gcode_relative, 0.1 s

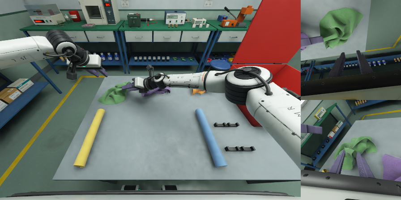R 634 150 870, 35 79 -50, 45 -61 -66, 40. L 644 280 969, 57 0 -82, 0 100 0, 40. Base. Head 0 48. Camera 149 0 1299, 67 0 -74, 0 -100 0

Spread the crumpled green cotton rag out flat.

T1 G91 G1 X1.7 Y5.3 Z-3.2
